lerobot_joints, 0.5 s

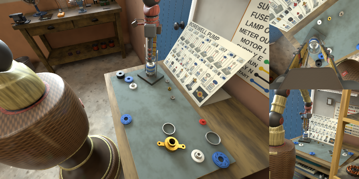R joints 8 21 28 85 0 45 42, 634 -86 164, 0 0 -100, -77 -64 0, 52. Torso joints 299. Base. Camera 218 -561 555, 36 59 -72, 81 -58 -8
{"j1.pos": 8.2, "j2.pos": 21.2, "j3.pos": 28.3, "j4.pos": 84.6, "j5.pos": 0.0, "j6.pos": 45.5, "j7.pos": 42.0, "grip.pos": 39, "t1.pos": 299.4, "forward.pos": 0.0, "left.pos": 0.0, "turn_left.pos": 0.0}

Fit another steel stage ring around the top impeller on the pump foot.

{"j1.pos": 8.2, "j2.pos": 23.4, "j3.pos": 29.9, "j4.pos": 84.3, "j5.pos": 0.0, "j6.pos": 41.7, "j7.pos": 41.9, "grip.pos": 37, "t1.pos": 299.4, "forward.pos": 0.0, "left.pos": 0.0, "turn_left.pos": 0.0}
